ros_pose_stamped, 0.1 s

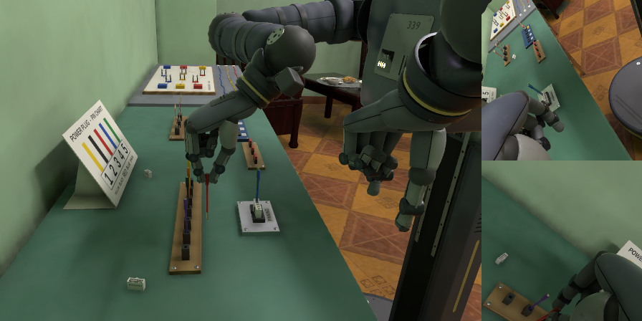R 495 100 134, 8 0 -100, 99 -14 8, 0, tips 15 38 125, 16 55 126, 7 44 67, -10 41 60, -21 40 54. L 331 316 192, 1 0 -100, 14 99 0, 35, tips 15 -12 125, 15 -81 126, 6 -43 74, -10 -40 66, -21 -39 60. Base. Camera 574 617 383, -23 -89 -39, -97 23 3
right_pose: {position: {x: 0.4947, y: 0.1003, z: 0.1337}, orientation: {x: 0.755, y: 0.655, z: 0.031, w: 0.026}}
right_gripper: {position: 0.0000}
right_thumb: {thumb_x: 0.0149, thumb_y: 0.0382, thumb_z: 0.1247}
right_index: {index_x: 0.0161, index_y: 0.0549, index_z: 0.1259}
right_middle: {middle_x: 0.0067, middle_y: 0.0436, middle_z: 0.0670}
right_ring: {ring_x: -0.0097, ring_y: 0.0411, ring_z: 0.0596}
right_little: {little_x: -0.0211, little_y: 0.0399, little_z: 0.0538}
left_pose: {position: {x: 0.3308, y: 0.3156, z: 0.1925}, orientation: {x: 0.068, y: 0.998, z: 0.000, w: 0.004}}
left_gripper: {position: 0.0354}
left_thumb: {thumb_x: 0.0150, thumb_y: -0.0119, thumb_z: 0.1248}
left_index: {index_x: 0.0151, index_y: -0.0814, index_z: 0.1257}
left_middle: {middle_x: 0.0060, middle_y: -0.0433, middle_z: 0.0738}
left_ring: {ring_x: -0.0098, ring_y: -0.0399, ring_z: 0.0656}
left_little: {little_x: -0.0210, little_y: -0.0392, little_z: 0.0596}
base: {forward: 0.0000, left: 0.0000, turn_left: 0.000}

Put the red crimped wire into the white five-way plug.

right_pose: {position: {x: 0.4569, y: 0.0662, z: 0.1295}, orientation: {x: 0.755, y: 0.655, z: 0.028, w: 0.024}}
right_thumb: {thumb_x: 0.0152, thumb_y: 0.0444, thumb_z: 0.1227}
right_index: {index_x: 0.0171, index_y: 0.0486, index_z: 0.1239}
right_middle: {middle_x: 0.0066, middle_y: 0.0436, middle_z: 0.0674}
right_ring: {ring_x: -0.0099, ring_y: 0.0414, ring_z: 0.0595}
right_little: {little_x: -0.0207, little_y: 0.0399, little_z: 0.0538}
left_pose: {position: {x: 0.3307, y: 0.3153, z: 0.1925}, orientation: {x: 0.068, y: 0.998, z: 0.000, w: 0.004}}
left_gripper: {position: 0.0356}
left_thumb: {thumb_x: 0.0150, thumb_y: -0.0120, thumb_z: 0.1248}
left_index: {index_x: 0.0151, index_y: -0.0815, index_z: 0.1257}
left_middle: {middle_x: 0.0060, middle_y: -0.0433, middle_z: 0.0739}
left_little: {little_x: -0.0216, little_y: -0.0391, little_z: 0.0599}
base: {forward: -0.0001, left: 0.0000, turn_left: 0.000}
